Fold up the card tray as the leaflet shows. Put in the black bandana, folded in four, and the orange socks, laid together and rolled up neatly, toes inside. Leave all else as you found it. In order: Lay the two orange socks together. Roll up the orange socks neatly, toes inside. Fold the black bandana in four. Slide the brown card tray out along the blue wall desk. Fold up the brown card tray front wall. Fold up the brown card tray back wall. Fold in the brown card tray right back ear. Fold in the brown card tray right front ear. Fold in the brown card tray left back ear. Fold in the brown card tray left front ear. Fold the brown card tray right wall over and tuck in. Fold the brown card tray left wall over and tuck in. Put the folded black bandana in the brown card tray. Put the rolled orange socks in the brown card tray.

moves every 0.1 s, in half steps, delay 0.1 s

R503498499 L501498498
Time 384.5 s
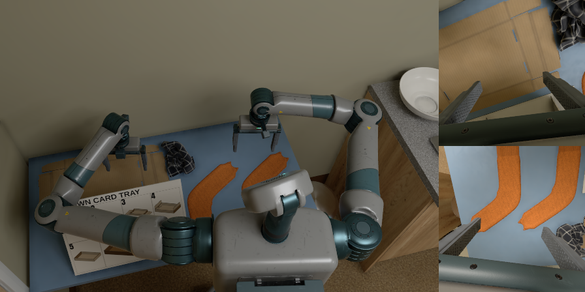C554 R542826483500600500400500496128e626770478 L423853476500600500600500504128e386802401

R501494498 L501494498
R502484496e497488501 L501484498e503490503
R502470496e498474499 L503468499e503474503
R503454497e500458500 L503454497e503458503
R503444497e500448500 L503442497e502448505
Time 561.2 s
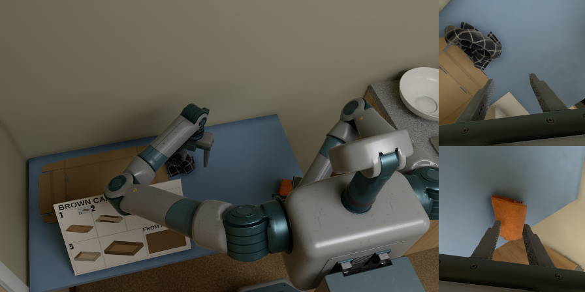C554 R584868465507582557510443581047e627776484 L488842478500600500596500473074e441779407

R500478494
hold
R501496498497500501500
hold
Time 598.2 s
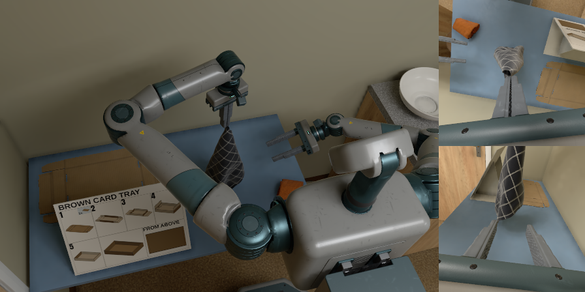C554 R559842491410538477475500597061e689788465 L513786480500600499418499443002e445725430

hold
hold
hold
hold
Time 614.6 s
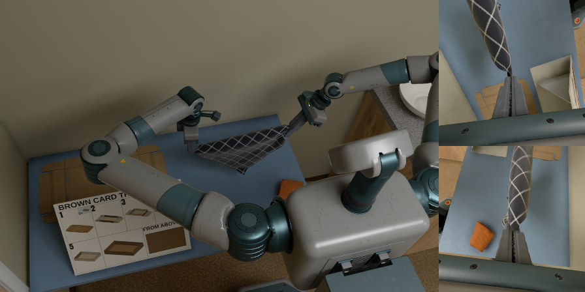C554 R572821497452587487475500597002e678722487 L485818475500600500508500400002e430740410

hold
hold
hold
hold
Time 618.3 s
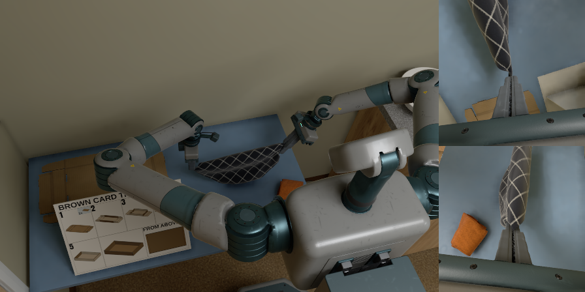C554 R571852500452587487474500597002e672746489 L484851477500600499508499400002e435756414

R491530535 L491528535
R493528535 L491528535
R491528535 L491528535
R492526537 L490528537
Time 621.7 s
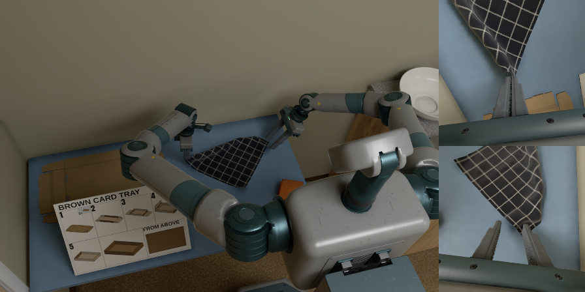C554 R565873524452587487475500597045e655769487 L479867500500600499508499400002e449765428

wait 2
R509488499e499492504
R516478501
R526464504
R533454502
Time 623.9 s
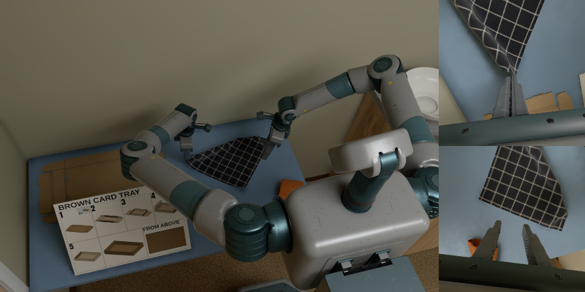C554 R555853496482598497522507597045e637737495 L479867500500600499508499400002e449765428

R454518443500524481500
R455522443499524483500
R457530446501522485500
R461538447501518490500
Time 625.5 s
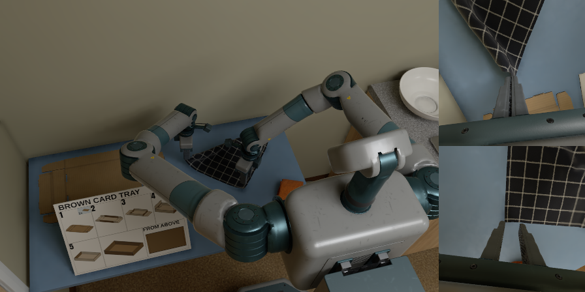C554 R538868476500600500548500588030e604748487 L478867500500600499508499400002e449765428

R500500494500478500500
R501502492500470500500
R501504492500464500500
R501506492500460500500
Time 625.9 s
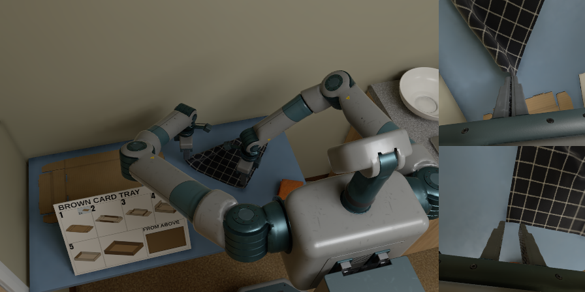C554 R537868475500600500536500593030e603748487 L478867500500600499508499400002e449766428

R501510492502458501500e501522496
R501512492502458501500e509534497
R501516492500458500500e506534496
R501518492500458500500
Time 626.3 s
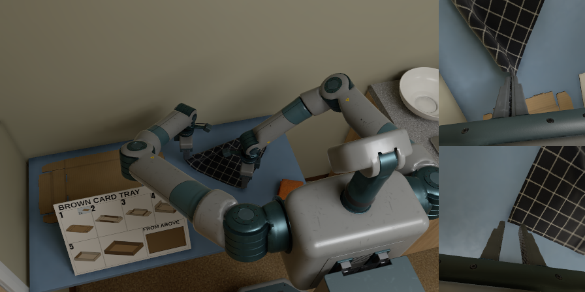C554 R537870474500600500512500599030e603750487 L478867500500600499508499400002e449765428

R500520494500458500500
R500522494500458500500
R500526494500460500500
R499530496499466502500
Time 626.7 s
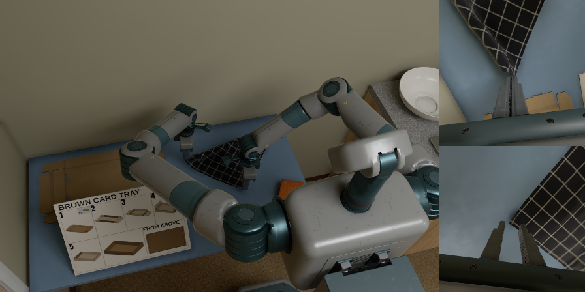C554 R537874473501600500486500599030e603754486 L478867500500600499508499400002e449765428

R499534496499474502500e501540490
R501534496500482500500e510550489
R503530497500486500500
R503522499502490501500
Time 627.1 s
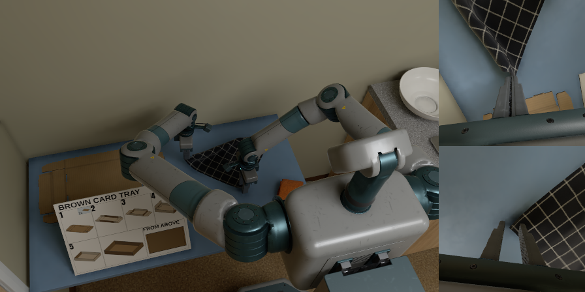C554 R536880472500600499471501596030e603760484 L478867500500600499508499400002e449765428

R503514499
hold
hold
hold
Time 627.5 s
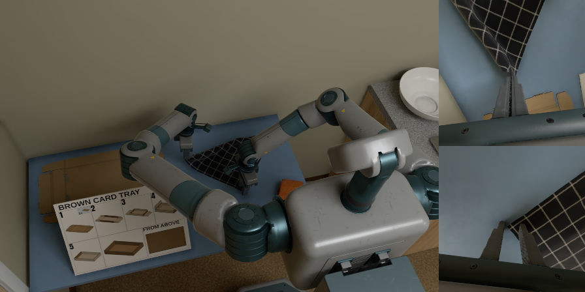C554 R536883472500600500468500595030e603763483 L478867500500600499508499400002e449765428

R503498499500500500488
hold
hold
hold
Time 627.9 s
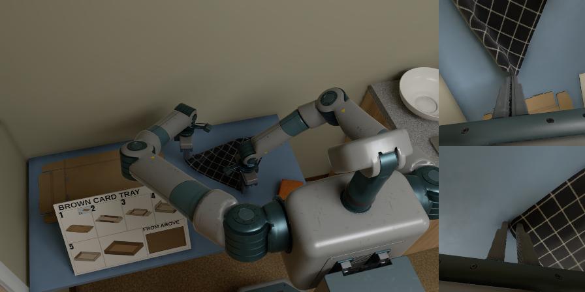C554 R536883472500600500468500595018e603763483 L478867500500600499508499400002e449765428

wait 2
R503498499500500500491
R503498499500500500491
R503498499500500500492
hold
R503498499500500500495
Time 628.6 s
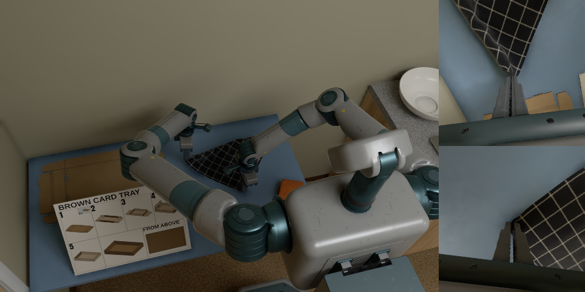C554 R536883472500600500468500595006e603763483 L478867500500600499508499400002e449765428

hold
hold
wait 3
R503490499499500502500 L503490497
R504482501499500504500 L506484496501498503500
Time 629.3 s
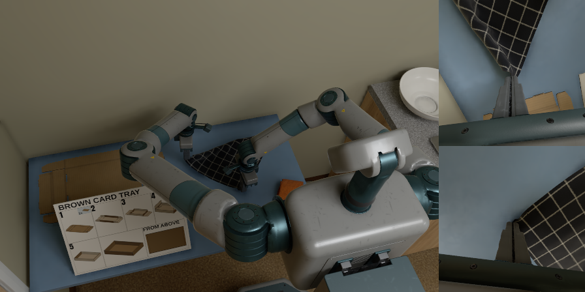C554 R536883472500600500468500595001e603763483 L478867500500600499508499400002e449765428

R505470504500500506500 L506474496501498504500
R505462504500498506500 L508468494
R506452506499498508500 L511462493499498504500
R506448508497498510500 L511458491498498506500
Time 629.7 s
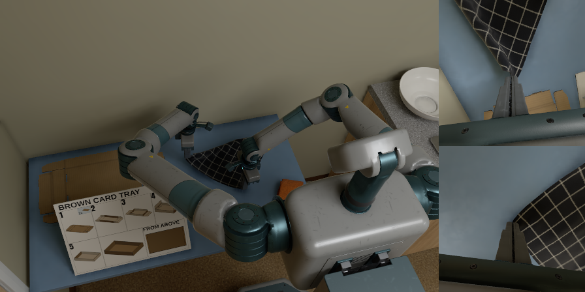C554 R537877473497600500467499594001e607759486 L479863499498600499509499400002e448763427

R508446509497500510500 L511456491498498506500
R510446509497500510500 L509454492498498506500
R511446510498498508500 L509456490
R511446512498498508500 L510456489499498504500e498474508
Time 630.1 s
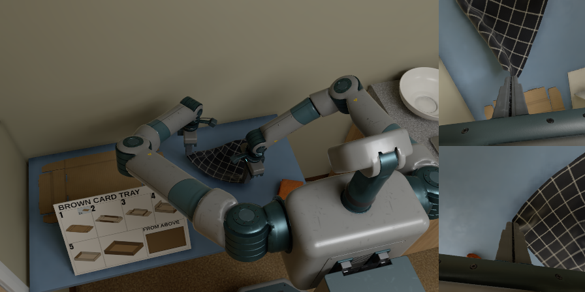C554 R538869475492600498467499594001e612754489 L481856498495600498510499400002e447760428

R511446512498498508500 L510456489499498504500
R513448513497498510500 L510454489499498504500
R515448513499498510500 L508456488499498504500
R517448514499498510500 L510456489499498504500
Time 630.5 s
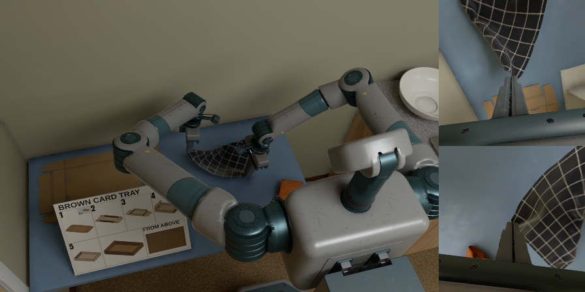C554 R539860478487599497466499594001e619749491 L482849497493600498511499401002e446755428

R517448514499498508500 L511456487
R518450516498498508500e539468509 L510454489499498504500
R517450514498496508500 L509456486
R518450516498496508500 L509456486499498504500
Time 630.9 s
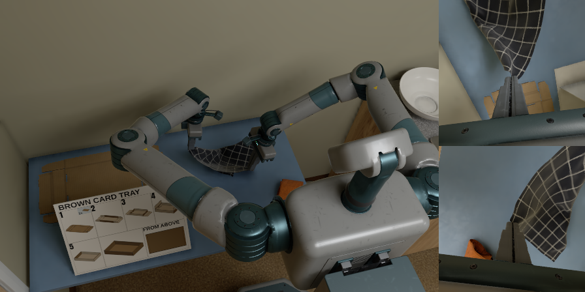C554 R542850481481598496465497593001e628741494 L483841495491600497512499401002e444750428

R518450514497498510500 L509456486499498504500
R518450516499498510500 L509456486499498504500
R518450516499498510500 L509456484499498504500
R516450516499498508500 L509456486499498504500
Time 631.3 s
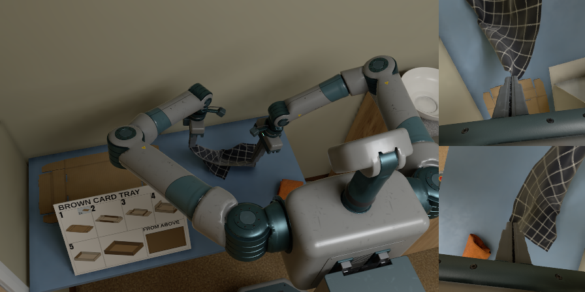C554 R545842484476597494463496593001e636737495 L485834492489599497513498401002e443747427

R515448518498498508500 L509456486499498504500
R514448515498498508500 L509456486
R512448514498498508500 L509456486499498504500
R512446514499498508500e536476499 L509456486e503488505
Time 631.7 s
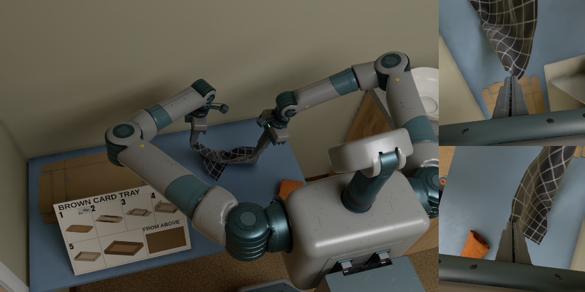C554 R547834487472596493462496593001e642734495 L486827491487599496514498401002e443744427

R512446514499498510500e534476499 L509456484499498504500e502472507
R511446512499498510500 L508458484499498504500
R510446514497498510500 L508456484
R510446514498498508500 L508456484499498504500
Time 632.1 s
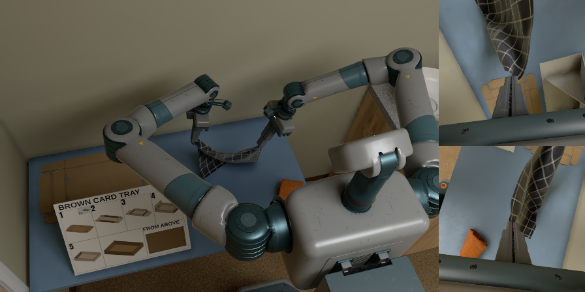C554 R548824490466594492462494592001e650728494 L487819488485599496515498401002e442739427

R510448514498498508500 L508456484
R508446513499498508500 L508458484499498504500
R508446513499498508500 L506458483499498504500
R508446513499498508500 L508456484
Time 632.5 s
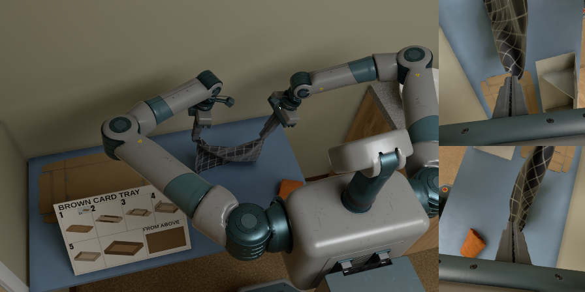C554 R550815493462592490461494592001e656725493 L488812486483598495516498401002e441735427

R506446513499500510500 L508456484499498504500
R506448513497500510500 L508458484499498504500
R506450513498498508500 L506460483
R505454510498498506500 L506464483499500504500
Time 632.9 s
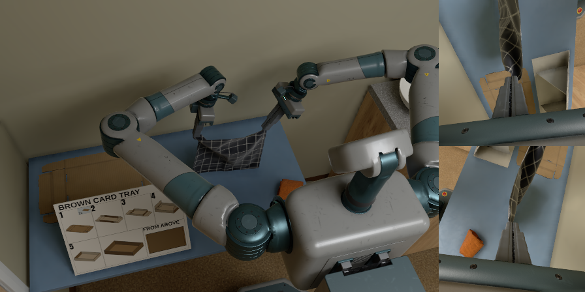C554 R551807495458590489461493592001e660724492 L489806483482598495516498401002e441732427

R504460508500498506500e514488496 L504470487
R503468505 L504476489
L504484493499498502500
R502492501499500502500
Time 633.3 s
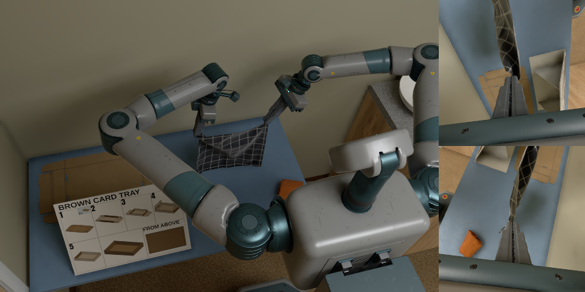C554 R551801497455589488460492591001e663721492 L489801481480598495517498401002e441729426

hold
L501498498
hold
hold
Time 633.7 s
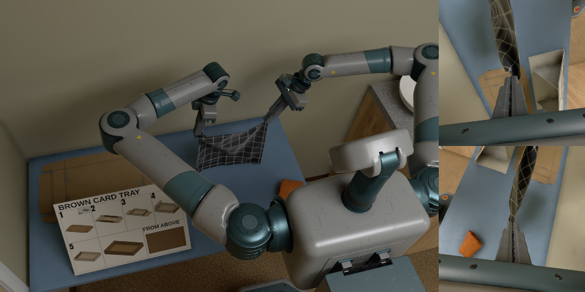C554 R551801497454588488460492591001e664721492 L490800481480598494517498402002e442729427

hold
hold
hold
hold
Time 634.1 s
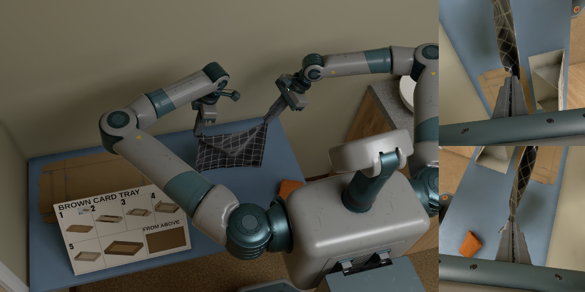C554 R551801497454588488460492591001e664721492 L489800481480598494517498402002e441729427

hold
hold
hold
hold
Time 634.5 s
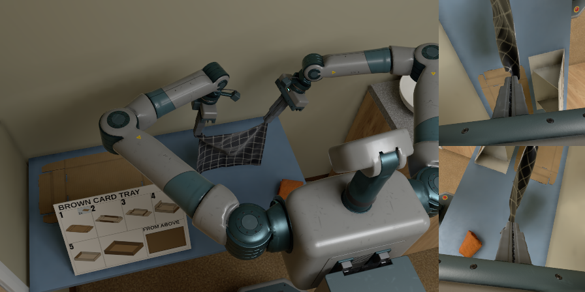C554 R551801497454588488460492591001e664721492 L489800481480598494517498402002e441729427

hold
hold
hold
hold
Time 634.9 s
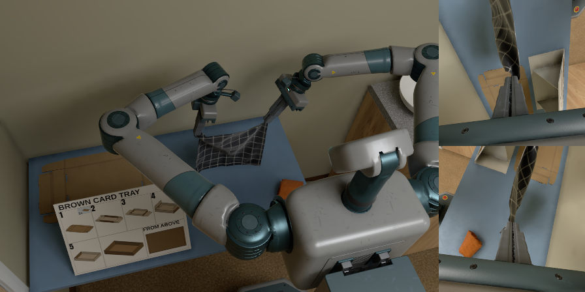C554 R551801497454588488460492591001e664721492 L489800481480598494517498402002e441729427

hold
hold
hold
hold
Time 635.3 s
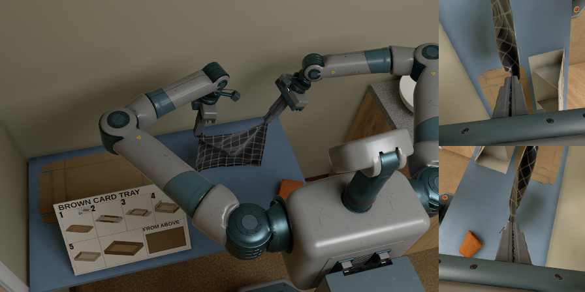C554 R551801497454588488460492591001e664721492 L489800481480598494517498402002e441729427

hold
hold
hold
hold
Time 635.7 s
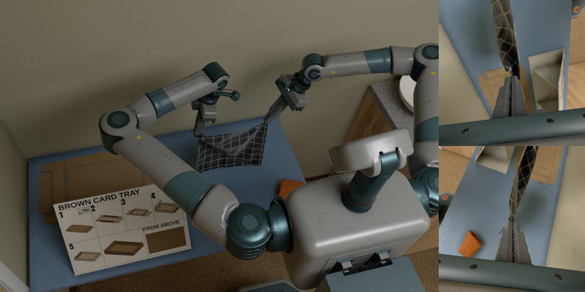C554 R551801497454588488460492591001e664721492 L489800481480598494517498402002e441729427

hold
L501498498500494500500
L501498496503486499500
R501498496 L501498496504476499500
R502500494 L501498496506468500500
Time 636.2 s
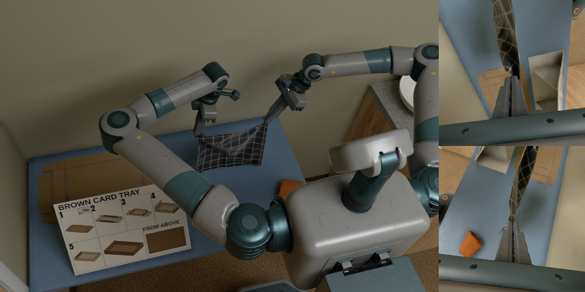C554 R551801497454588488460492591001e664721492 L489800481480598494522498402002e441729426

L501500496506462500500
L501500496506456500500
R503500497 L501500496507454498500e500500500
R503502497 L501498496509454499500
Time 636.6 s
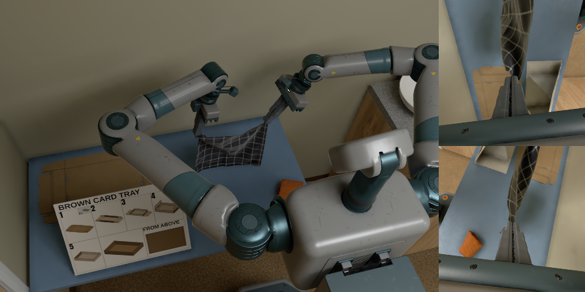C554 R551801497454588488460492591001e664721492 L489801481482598493540501409002e441730426

L501498496509454499500
R502502494 L502500494509454499500
R502500494 L501498496509454499500
R502500494 L501498496508454501500
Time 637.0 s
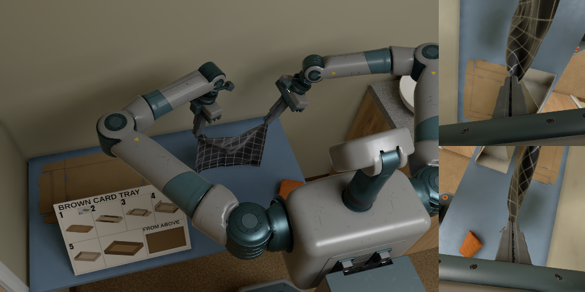C554 R551801496454588488460492591001e664721492 L489801481484599493564505423002e440730425

L501500496506454500500
R502500494 L501500496506454500500
L501500496507454498500
R504502495 L501500496509454499500
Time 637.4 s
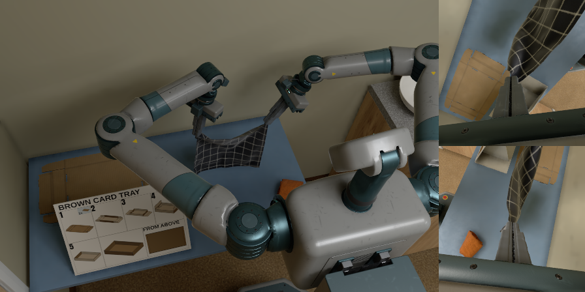C554 R551802496454588488460492591001e664721492 L489801480486599494583508444002e439731424

L501500496509454499500e495502496
L501500496508456501500
R501500496 L501498496508456501500
R501500496 L501500496507454498500
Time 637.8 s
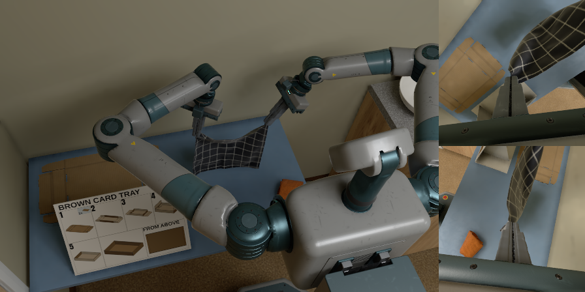C554 R552802496455588488460492591001e664722492 L489801480488599495595510469002e438731422

R502502494 L501500496507454498500
L501500496507454498500
L501500496506454500500
R503500497 L502500494504454499500
